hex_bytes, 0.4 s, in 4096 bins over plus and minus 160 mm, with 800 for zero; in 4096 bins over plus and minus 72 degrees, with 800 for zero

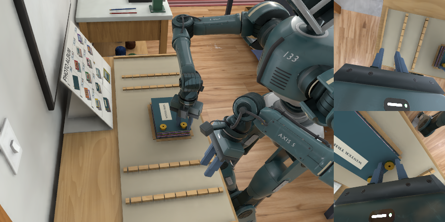R 108 820 772, -1 100 0, 92 1 -39, 33. L 143 649 457, -35 92 -18, -16 13 98, 30. Base. Camera 884, 4 70 72, 100 -5 0

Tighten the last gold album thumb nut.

7F77F9803800801798FFF800800800800800800B93800800800
